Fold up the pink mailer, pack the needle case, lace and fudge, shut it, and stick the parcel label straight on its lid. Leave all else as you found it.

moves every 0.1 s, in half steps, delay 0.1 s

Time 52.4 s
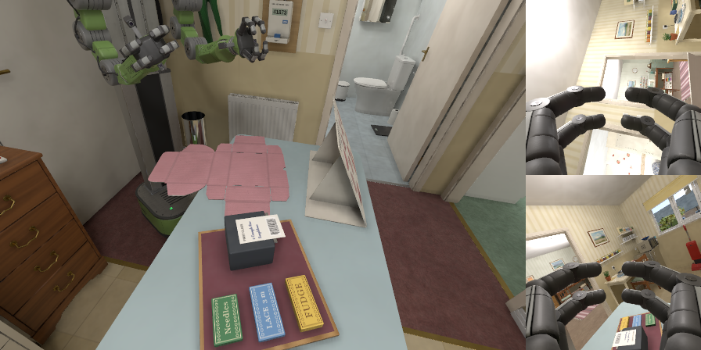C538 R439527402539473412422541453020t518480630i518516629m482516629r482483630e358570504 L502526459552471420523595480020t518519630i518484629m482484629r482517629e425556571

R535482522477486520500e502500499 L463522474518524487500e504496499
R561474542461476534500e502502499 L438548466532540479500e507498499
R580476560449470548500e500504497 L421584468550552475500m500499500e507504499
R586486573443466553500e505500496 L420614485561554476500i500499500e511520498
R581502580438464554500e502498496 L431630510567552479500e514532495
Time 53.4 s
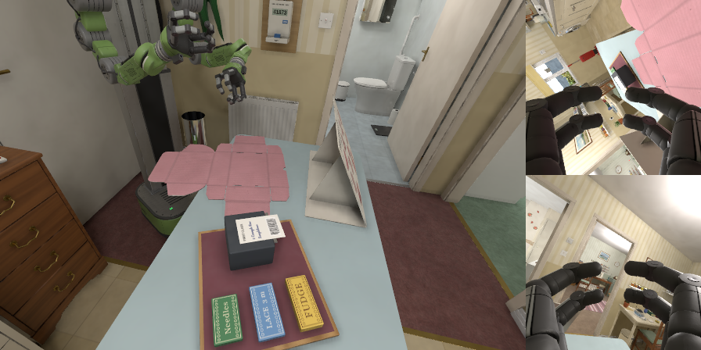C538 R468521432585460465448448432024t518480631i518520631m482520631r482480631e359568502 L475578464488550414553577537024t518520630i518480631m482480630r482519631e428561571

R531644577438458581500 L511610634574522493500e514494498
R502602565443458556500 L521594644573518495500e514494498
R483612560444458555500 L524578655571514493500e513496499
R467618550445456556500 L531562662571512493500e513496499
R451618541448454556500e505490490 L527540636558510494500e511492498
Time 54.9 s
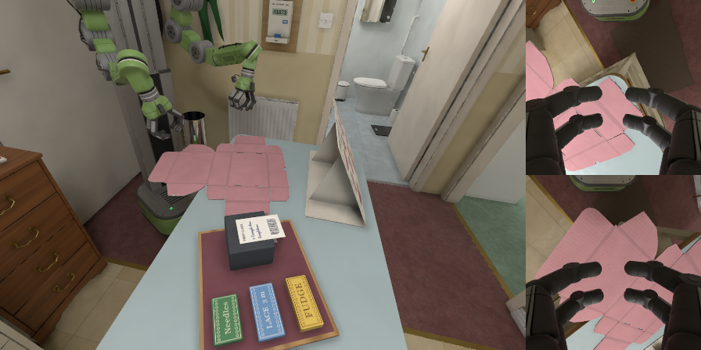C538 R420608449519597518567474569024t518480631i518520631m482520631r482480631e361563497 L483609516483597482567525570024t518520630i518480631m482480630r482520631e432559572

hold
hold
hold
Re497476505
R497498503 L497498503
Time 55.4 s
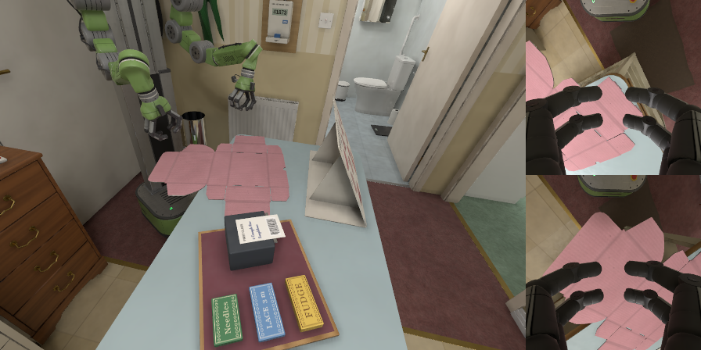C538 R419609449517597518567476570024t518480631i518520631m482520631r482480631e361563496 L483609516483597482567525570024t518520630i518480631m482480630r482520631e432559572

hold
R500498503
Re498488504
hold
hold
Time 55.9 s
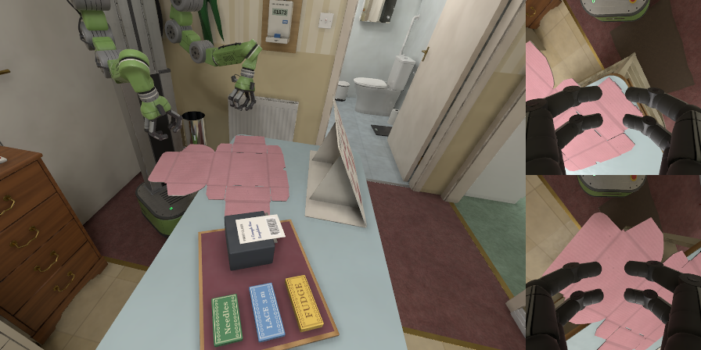C538 R419609449517597518567475570024t518480631i518520631m482520631r482480631e361560497 L483609516483597482567525570024t518520630i518480631m482480630r482520631e432559572

R498490501e498484501 L498490501
R498474501e498468501 L498474501
R498456501e500456500 L498456501e502462499
R498448501e500450500 L497448503e502454499
R498446501e500446500 L498446501e502448499
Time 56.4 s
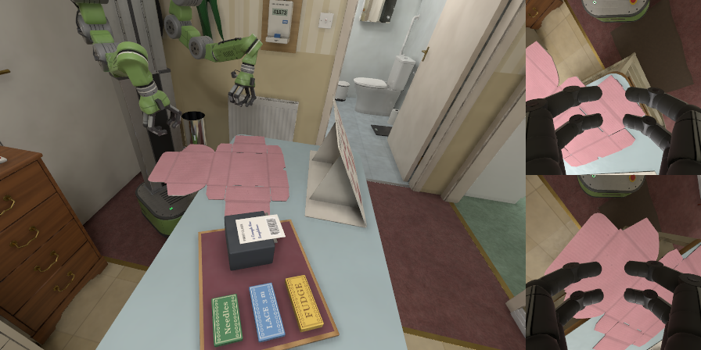C538 R419601449517597518567476570024t518480631i518520631m482520631r482480631e361552497 L483601516483597482567525570024t518520630i518480631m482480630r482520631e431552572

R498450501e500450500 L498452501e502450499
R498464501e500464500 L498464501e502464499
R498482501 Le502482499
hold
hold
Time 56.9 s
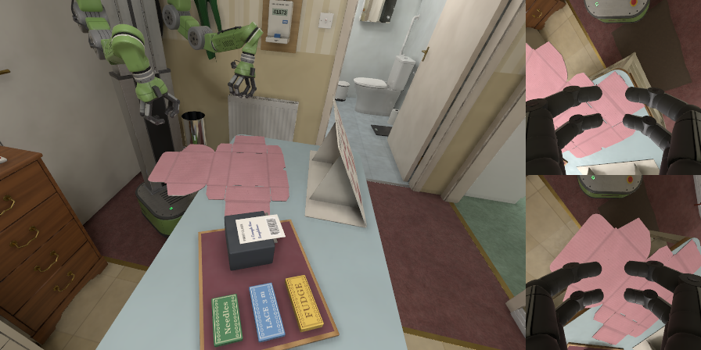C538 R419594449517597518567475570024t518480631i518520631m482520631r482480631e361544497 L483594516483597482567525570024t518520630i518480631m482480630r482520631e432544572

hold
hold
B501498503
B505493511
B512484525
L497498497502500499500 B520475539
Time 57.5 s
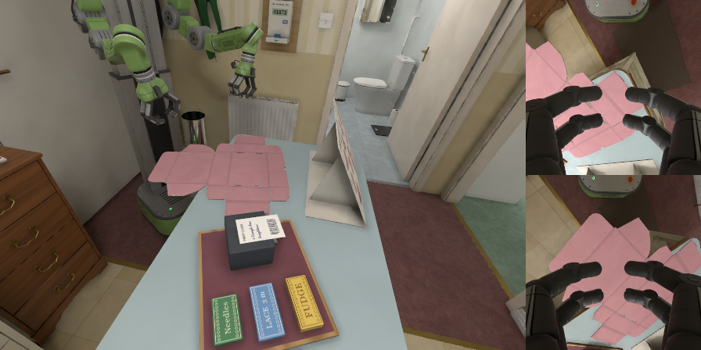C538 R420593449517597518566476571024t518480631i518520631m482520631r482480631e361544496 L483594517483597482566525571024t518520630i518480631m482480630r482520631e431544572

R498504491500500500500 B527467552
R498504489 B532461562
B536456570
B539453576
B541452578
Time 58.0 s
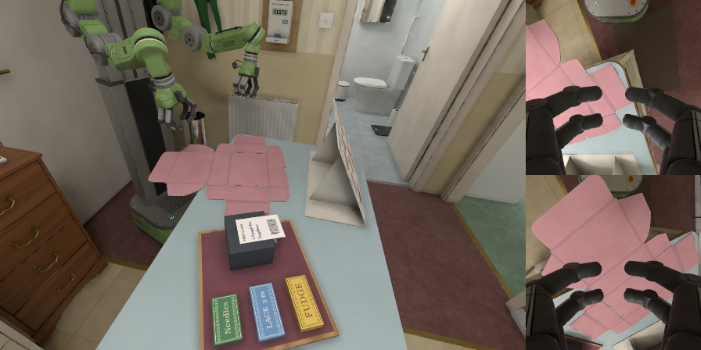C538 R440594438513597521551476582024t518480631i518520631m482520631r482480631e373545474 L488593517488597480551524582024t518520630i518480631m482480630r482520631e427544562

B541453578
B539455575
B535458569
B530463560
L497498505 B525469549
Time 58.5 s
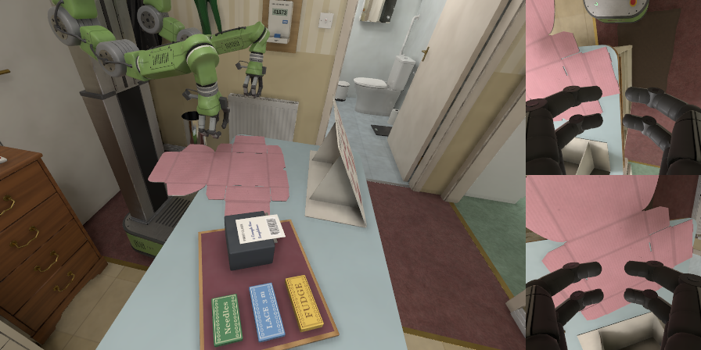C538 R473594430506597524525476594024t518480631i518520631m482520631r482480631e400545444 L497594519494597477525524594024t518520630i518480631m482480630r482520631e425544544

B518477536
B511486522
B504493509
B500491505
B498482508
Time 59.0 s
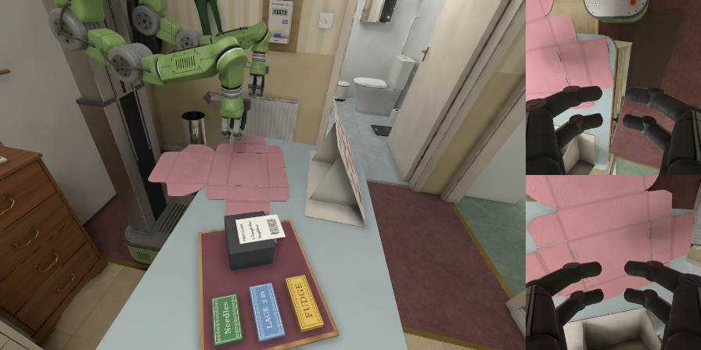C538 R484594430504597524516476596024t518480631i518520631m482520631r482480631e408544438 L500594521496597477516524596024t518520630i518480631m482480630r482520631e425544539

B497469515
B497457520
B497448524
B497442527
B496439528
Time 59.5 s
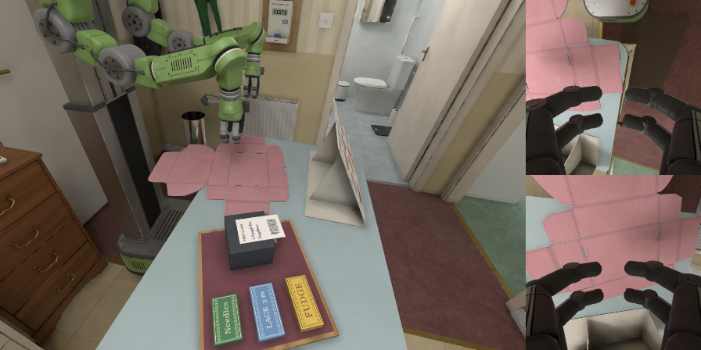C538 R483593420503597524511476596024t518480631i518520631m482520631r482480631e408545423 L494594512497597476511524596024t518520630i518480631m482480630r482520631e419544525

B496440528
B496443527
B497449525
B497457521
B498468515
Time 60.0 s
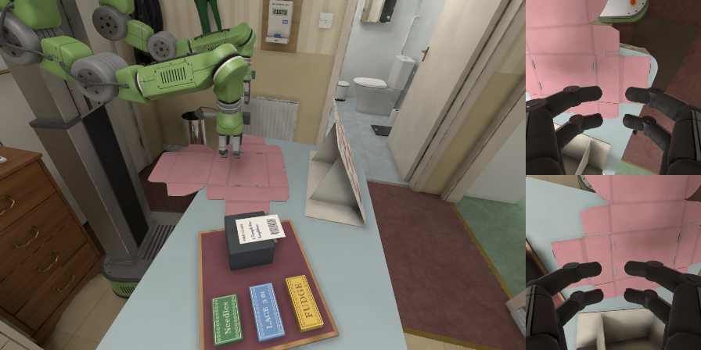C538 R484593400501597524502476597024t518480631i518520631m482520631r482480631e408545397 L485593493500597476502524597024t518520630i518480631m482480630r482520631e410544500

B499479509
hold
hold
hold
hold
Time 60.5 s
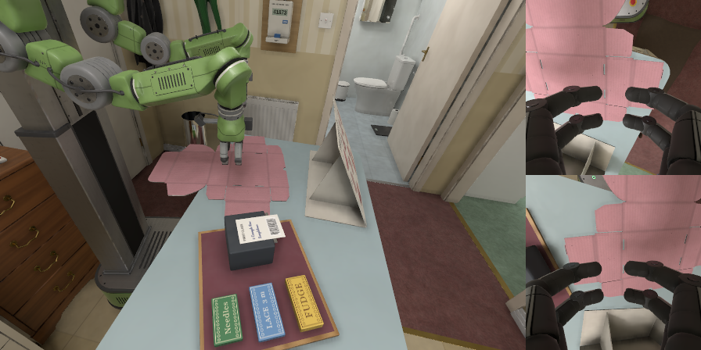C538 R485594394500597524499476597024t518480631i518520631m482520631r482480631e409545388 L484594487500597476499524597024t518520630i518480631m482480630r482520631e408544492

hold
hold
hold
hold
hold
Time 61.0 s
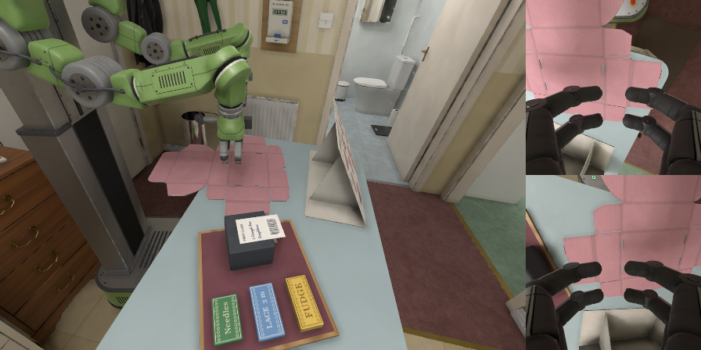C538 R485594395500597524499476597024t518480631i518520631m482520631r482480631e409545388 L484593487501597476499524597024t518520630i518480631m482480630r482520631e408544492

hold
R483540505 L482540500
R469582504 L468582497
R459604504 L458606492
R460602503 L459602493
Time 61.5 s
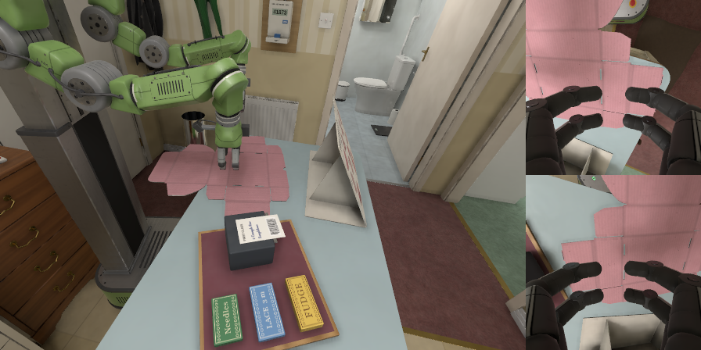C538 R482602395499597524499476597024t518480631i518520631m482520631r482480631e406548389 L481602487500597476499524597024t518520630i518480631m482480630r482520631e404548491

R460604503 L459604493
R461602505 L461604495
R461602505 L461604495
R463598503 L463598495
R477572501 L476572497
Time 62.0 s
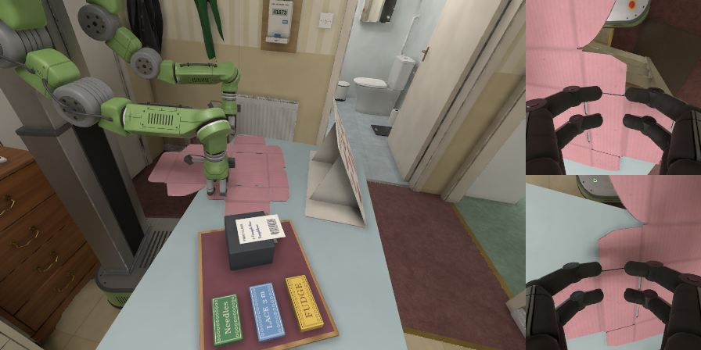C538 R472628396499597524499476597024t518480631i518520631m482520631r482480631e397558390 L471629485500597476499524597024t518520630i518480631m482480630r482520631e395558490

R490542501 L489542499
R497516500 L497516500
Lr500501501
Rt500499501 L496506498
Lr500502502
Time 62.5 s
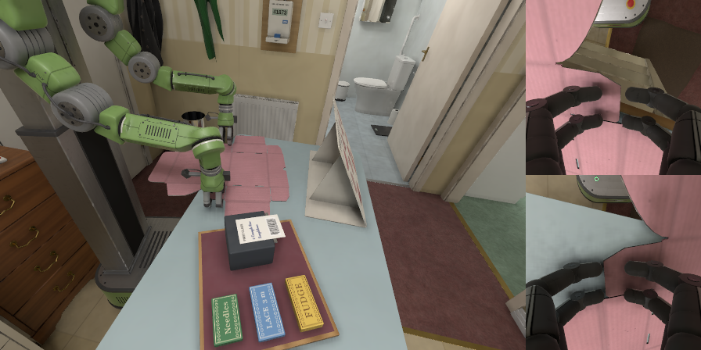C538 R470638396500597524499476597023t518481630i518520631m482520631r482481630e395561390 L468639485501597476499524597024t518520630i518480631m482480630r482518629e393561490

Rt500498501 Lr500503502
Rr500498501
R497506503 Lr500504503
R497504505 L497502497
R495504510t500498502
R496504511 L498502494r500504503
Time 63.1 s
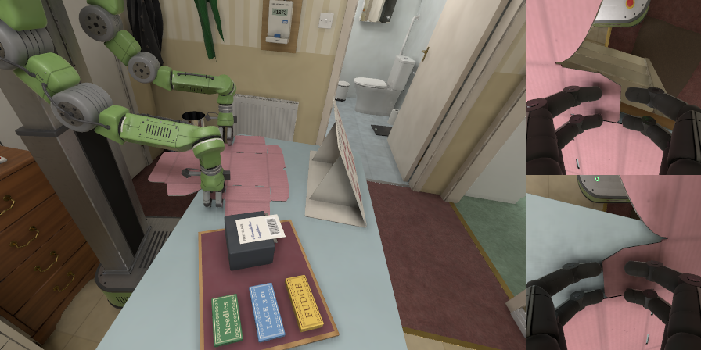C538 R470638397500597523498477597025t518480630i518520631m482520631r482480630e395561390 L468639485501597477499523597024t518520630i518480631m482480630r482519630e393561490

R496504511 L498502491r500504503
R496504511 L498502489r500503503
R496504511 L496504490r500502503
Rr500500501
Rt500501501 L496506493
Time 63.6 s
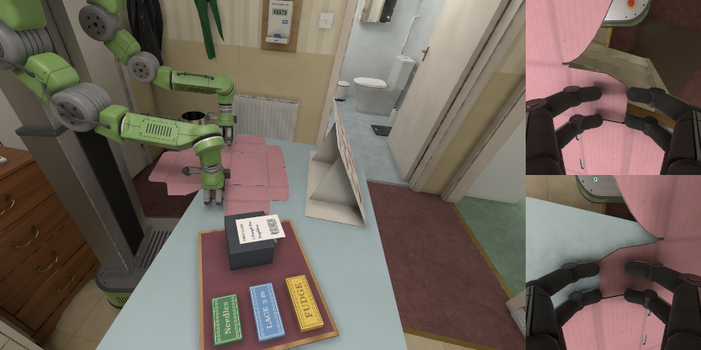C538 R469638399500597523498477597026t518478631i518520631m482520631r482478631e395561390 L468638484501597477499523597026t518521630i518480631m482480630r482522631e393561490

R497506505t500502501r500502500 Lt500498500
Lr500500502
R497504505t500503501r500503500 L496504495t500497500
R497502505 L496502495497500503500t500496500r500499502
R497496505t500504500 L498496494
R497492508r500504499 L498492494
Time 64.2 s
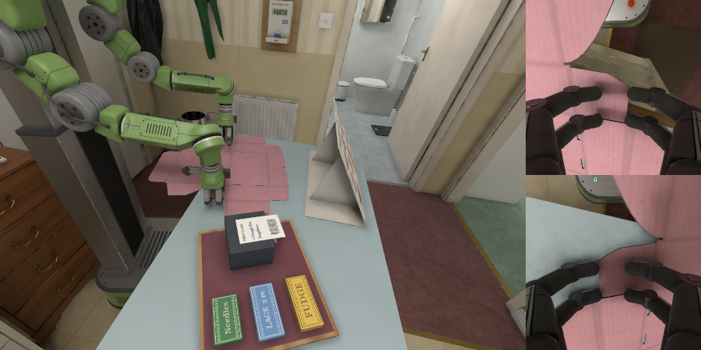C538 R469638399500597523498477597026t518478632i518520631m482520631r482478632e395561390 L468638483501597477499523597026t518522632i518480631m482480630r482522632e393560490

R497484508t500505499 L496484493t500495498r500498500
R498476510t500506498r500505498 L498478491t500494497r500497499
R498472513 L498472489t500493496r500496498
R498470515t500507497r500506497 L498470483t500492496r500495498
R499470523r500507497 L499468477t500491495r500494497
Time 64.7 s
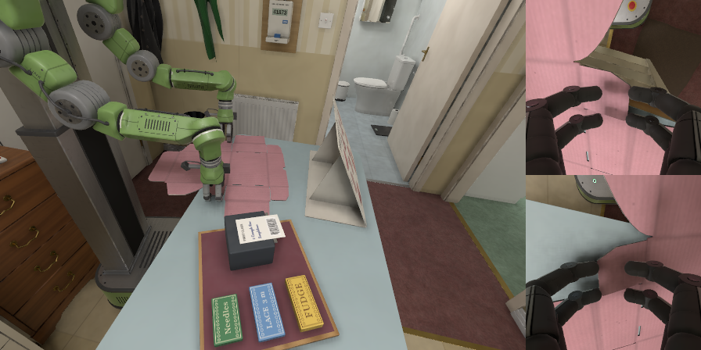C538 R469633400500597523498477597027t518477633i518520631m482520631r482477632e394560390 L468633483500597477499523597027t518523632i518480631m482480630r482523633e392559490

R498470528t500508497r500507497 L499470472
R499470535t500508497r500507497 L498472464t500495497i500501500m500501500r500495498
R499474541 L498474459t500497499i500504498m500504498r500495498
R498478549 L499478450i500506498m500505498r500495500
R498482552t500502501r500501501 L499482448t500498501i500505498m500505498r500495500
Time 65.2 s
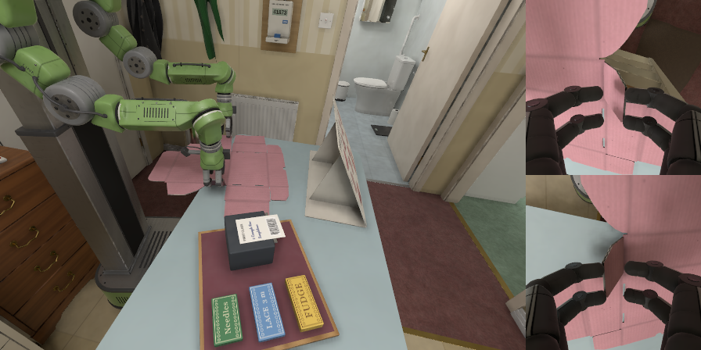C538 R469624406500597523498477597020t518484628i518520631m482520631r482485627e393557391 L468624476501597477499523597021t518519628i518482630m482482630r482519628e391556489

R498490555507500502500r500498503 L499490445493500501500t500499501i500504498m500504498r500495500
R499496557510500502500t500497503r500496503 L498498443490500501500t500500502i500501500m500502500r500497501
R499508557511500501500t500496504r500495504 L498508443489500502500i500499501m500499501r500501502
R498518552511500501500t500495504r500494504 L498516446490500501500t500503503i500497502m500497502r500503503
R497528545511500501500t500494504r500494504 L500526455489500499500t500504502i500495502m500494502r500507504
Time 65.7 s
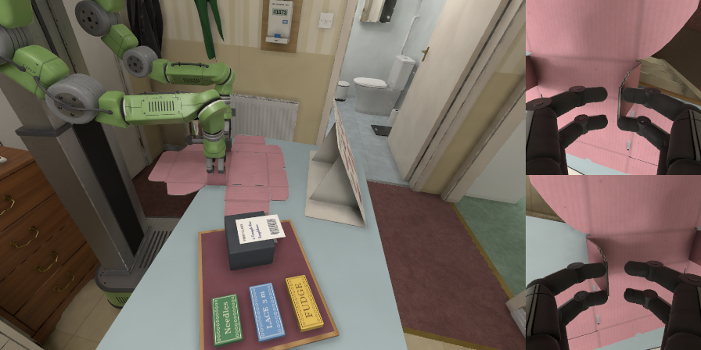C538 R469623420499596528498472596020t518484630i518520631m482520631r482484630e393556391 L468622462500596471499529596015t518516629i518485629m482486629r482513627e392556489

R499530538510502499500t500496502r500497501 L500532463489500499500i500495502r500508504
R497536527507500499500t500497501r500499500 L499534474r500507503
R496534514r500500499 L498534486r500505502
R498532504500500500500t500499500 L499534496
R499532498497500500500 L497532500503500500500
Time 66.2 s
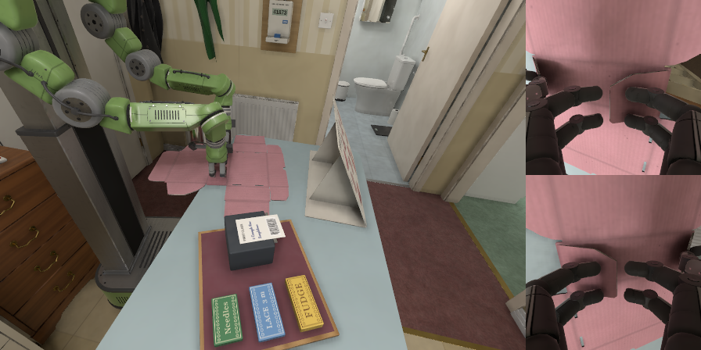C538 R469631427499594534498466594025t518479632i518520631m482520631r482480631e395559391 L468631455500594466499534594024t518520631i518480631m482480630r482522631e393558489

R499528498493500498500 L497528503507500499500r500501500
R498518494490500498500 L498518504510500499500
R496482477489500499500t500500499 L499482523510500499500r500501500
R499446456487500501500 L497446542511500501500r500500501
R499424442492502499500 L496424559510500499500r500499500
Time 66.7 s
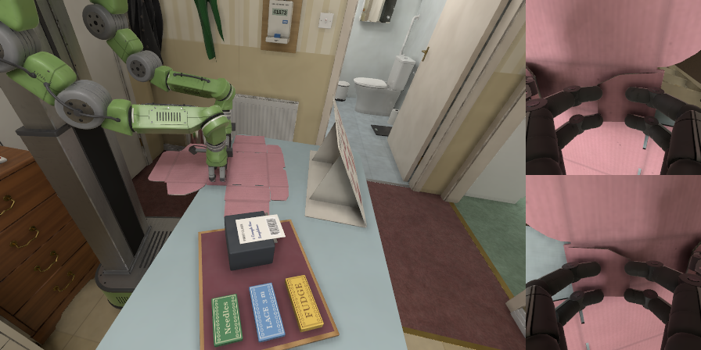C538 R469633424499596527498473596025t518479631i518520631m482520631r482480631e395560391 L469633458500596473499527596024t518520631i518480631m482480630r482522631e394559489

R501422432t500501500 L499422568
R508436418 L506436583r500498499
R524452409 L521454591
R551480418 L551480583
R579502436 L579502566
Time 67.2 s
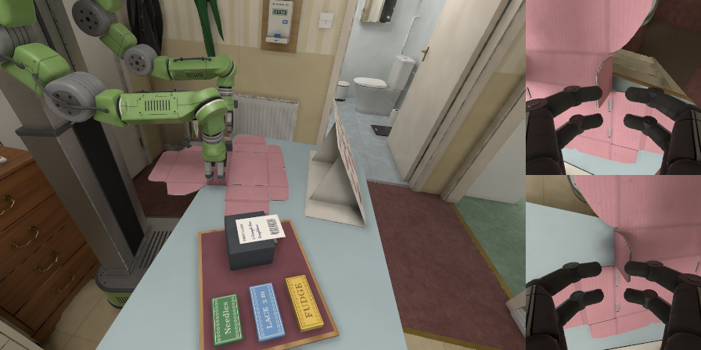C538 R472617404500597525499475597024t518480631i518520631m482520631r482480631e394555391 L471617478501597475499525597024t518520631i518480631m482480630r482520631e393554489

R598522457 L596522546
R604532473 L602532528
R603536487 L602536516
R601536494 L601536509
R601538499 L600538502
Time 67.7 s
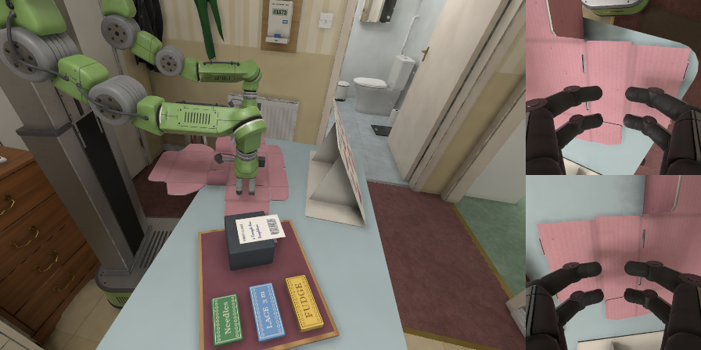C538 R497625396498597525499475597024t518480631i518520631m482520631r482480631e419554388 L496625487499597476499524597024t518520631i518480631m482480630r482520631e417554493

R600540505 L599540498
R593538509 L593538493500500497500
R585534508 L585534494
R563524505 L563524495
R532508503 L533510498
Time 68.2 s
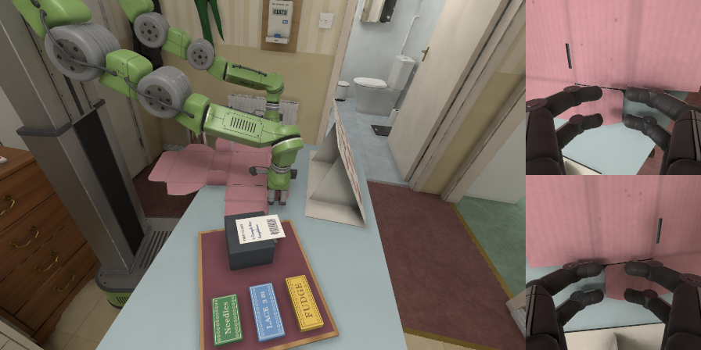C538 R521635397498597525499475597024t518480631i518520631m482520631r482480631e447547387 L520635486499597475499525597024t518520631i518480631m482480630r482520631e446547495

hold
hold
hold
hold
R500500500
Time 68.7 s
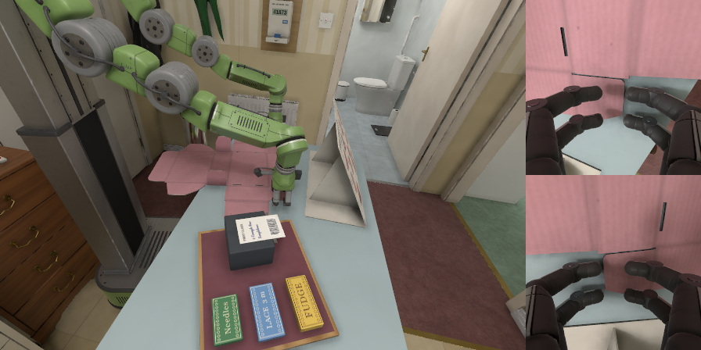C538 R523635398500597524499476597024t518480631i518520631m482520631r482480631e452545387 L522636486500597476499524597024t518520631i518480631m482480630r482520631e451544495

R502500499
L499498498
hold
hold
hold
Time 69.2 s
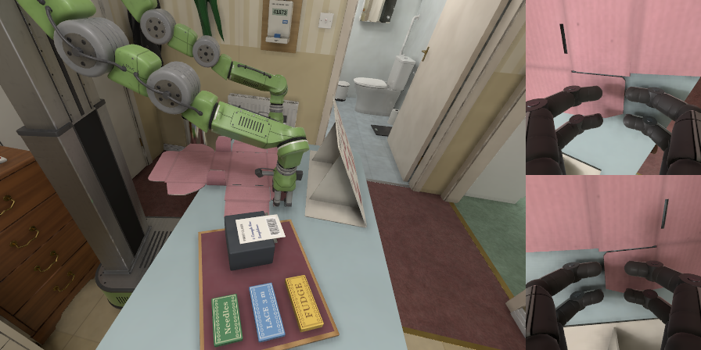C538 R524636398500597524499476597024t518480631i518520631m482520631r482480631e452545387 L522636486500597476499524597024t518520631i518480631m482480630r482520631e451544495

R496504501 L496504501
R494512502500498500500 L494510502
R493514504 L491514502
R495512504 L493512501
R495506504 L493506501502498499500
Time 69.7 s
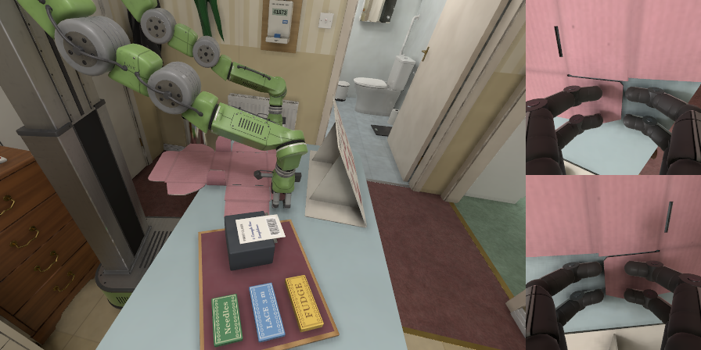C538 R523638398499597524498476597024t518480631i518520631m482520631r482480631e453545387 L522638486500597476499524597024t518520630i518480631m482480630r482520630e451544495

hold
hold
hold
L497502497t500501501
R494504505 L496502495
R495504510t500499501 L496502493
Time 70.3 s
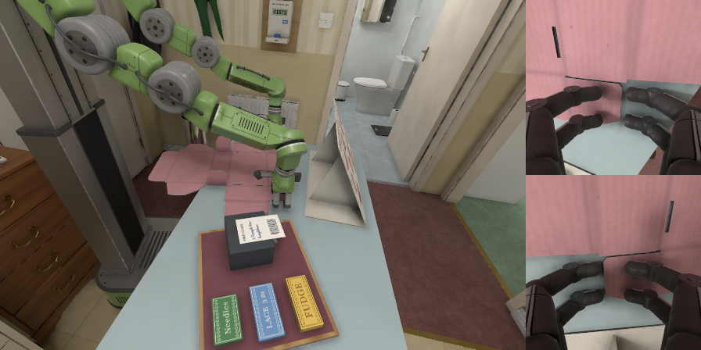C538 R523638398500597523498477597024t518480630i518520631m482520631r482480630e453544387 L522638486501597477498523597024t518520630i518480631m482480630r482520630e451545495

R494504511 L496504490
R494504511 L496504490
R494504511 L495502488
L495502491497500500500
R495504507
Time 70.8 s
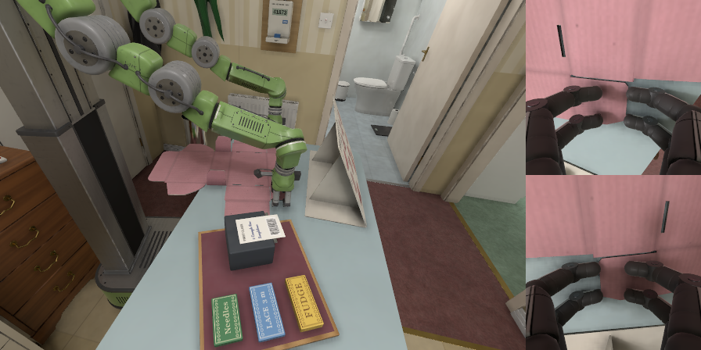C538 R523638400500597523498477597026t518479631i518520631m482520631r482479631e453545388 L522638485501597477498523597026t518522631i518480631m482480630r482522631e451545494

Rt500501500
Rt500502500 Lt500498501r500498500
R494502505 L495502494
R494498505r500502501 L495500494t500497500r500497499
R494494505t500503500r500503500 L495496494r500497499
R495488507 L495490494
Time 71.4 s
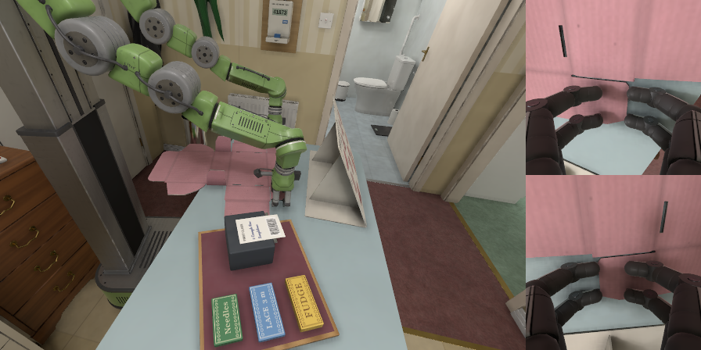C538 R523638400499597524498476597026t518478631i518520631m482520631r482478631e453545388 L522638485501597476498524597026t518522631i518480631m482480630r482522631e451545494

R495482507t500504499 L496482493t500496499r500496499
R497476508t500505499r500504499 L496474490
R495472512t500506498r500505498 L497472487r500495498
R496470517 L497470484t500495498
R496470522r500506498 L499468477t500494498
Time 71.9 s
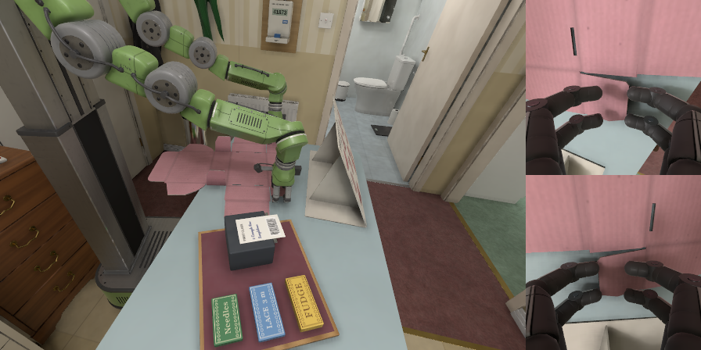C538 R523633401500597523498477597027t518478632i518520631m482520631r482478632e450545388 L521633484501597476498524597026t518522632i518480631m482480630r482522631e448545494

R495470528t500507498r500506498 L498468470t500494498r500494498
R496470535t500507498r500506498 L498470464t500494498
R496474541t500506498r500505498 L498474459
R495478549 L497478452
R497482554 L496482447
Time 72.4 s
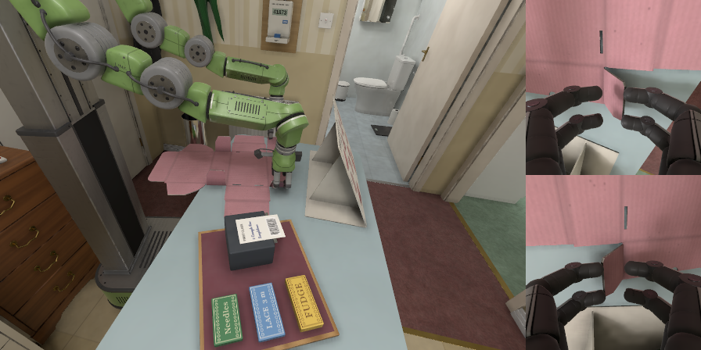C538 R523624407500597523498477597021t518483629i518520631m482520631r482483628e448544391 L522624477501597477498524597021t518517629i518480631m482480630r482517629e446544491

R496490556506500500500t500500502r500499502 L498490443496500501500t500500502r500501502
R495498558508500501500t500498503 L498498443490500501500r500503502
R495508555511500501500t500497503r500496503 L498508443489500499500t500503503r500504503
R495520552511500501500t500495503r500495503 L498520446490500501500t500504503r500505503
R494532545511500501500r500494504 L497530454490500501500t500505504r500506504
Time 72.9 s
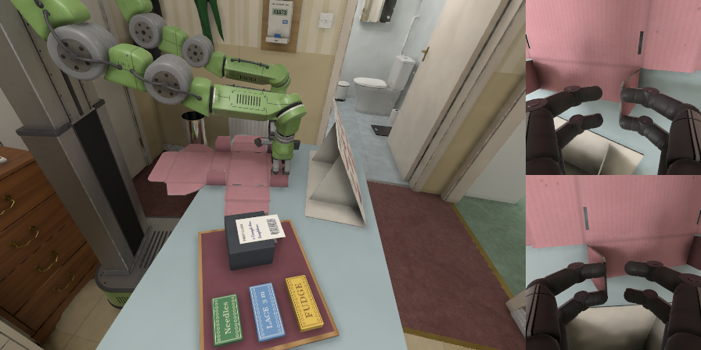C538 R522622421500596529498471596020t518484629i518520631m482520631r482484629e448543396 L522622463501596471499529596020t518516629i518480631m482480630r482516629e446543486

R497532540510500499500t500496502r500497501 L500532463489500499500t500504502r500503501
R497532527t500497501r500499500 L496534474
R496532514r500500499 L495532486r500500499
R495532504t500499500 L496532495
R496530498497500500500 L497530500503500500500t500501500
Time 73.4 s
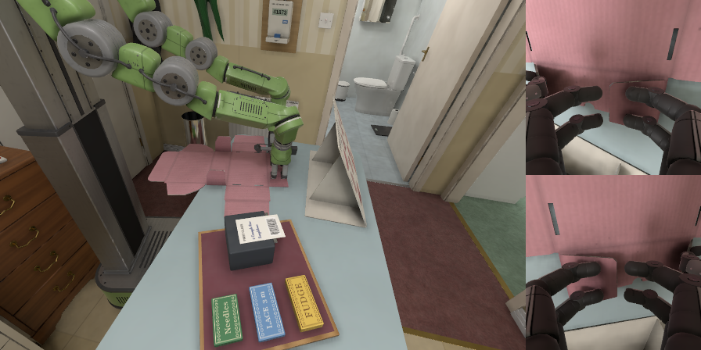C538 R522631428499594533498467594025t518479631i518520631m482520631r482480631e450544398 L522631456501594466498534594024t518521632i518480631m482480630r482520631e449544484

R497528497494500500500 L498526501507500499500
R499516496492500499500 L498516504510500499500
R496482477489500499500t500501500 L496482522513500499500
R497444457486500499500 L496444544513500499500t500501500
R495422440e473502478 L495422561t500500499e472504522
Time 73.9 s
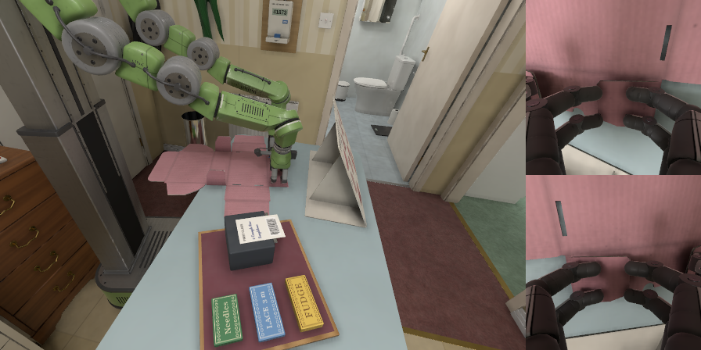C538 R523631424499597526498474597024t518480631i518520631m482520631r482480630e450544398 L522631461500597475499525597025t518521631i518480631m482480630r482520631e448544484

R495422437494500500500i500499500m500499500 L495422563504500499500t500499499i500501500r500499500
R497448452486500499500t500501500r500501500 L496448546514500501500t500496498i500504498m500504499r500496498
R502476475473500500500 L498476525528500502500t500495498i500507497m500507498r500493497
R502492487466500501500 L501492513534500502500t500499500i500499500m500500501r500500501
R502492490466500501500 L502492509533500501500t500501501i500498501m500498501r500502501
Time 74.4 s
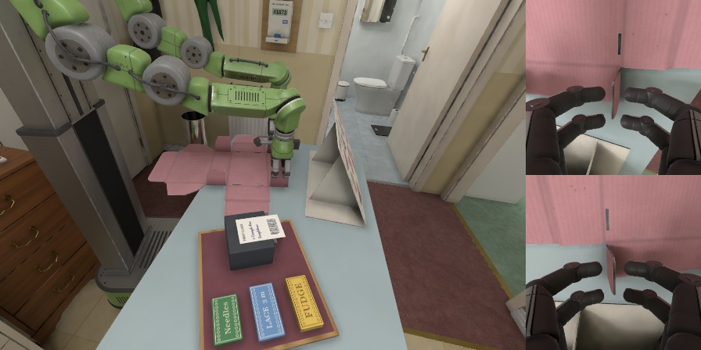C538 R522620414500599512498488599023t518481631i518519631m482519631r482481630e446544396 L521620471501599488499512599017t518517629i518484629m482484629r482516629e445544485

R499494493479500500500 L500494506521500500500
hold
hold
hold
L497498500
